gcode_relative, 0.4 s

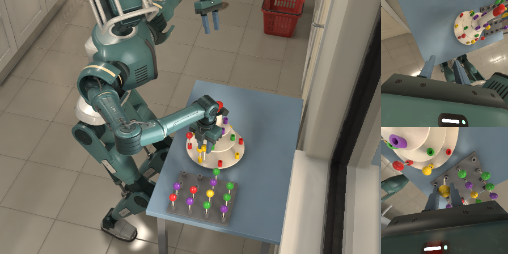R 438 -195 169, 0 0 -100, 96 -27 0, 26. L 294 259 353, 31 -29 -91, -42 -90 15, 44. Base. Camera 821 -1385 1577, -24 65 -72, 93 36 2

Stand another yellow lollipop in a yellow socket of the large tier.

T1 G91 G1 X48.8 Y76.2 Z34.6 A0.0 B0.0 C0.0 S1.1
